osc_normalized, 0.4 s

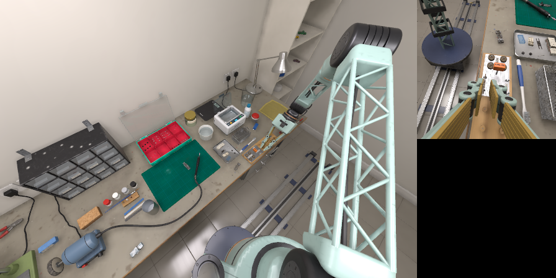R 710 54 830, -50 30 -81, 51 86 0, 15. Base. Camera 46 235 1758, 53 19 -83, 34 -94 0

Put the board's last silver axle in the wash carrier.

[0.469, -0.196, 0.020, 0.000, 0.000, 0.000, 0.83, 0.000, 0.000, 0.000]
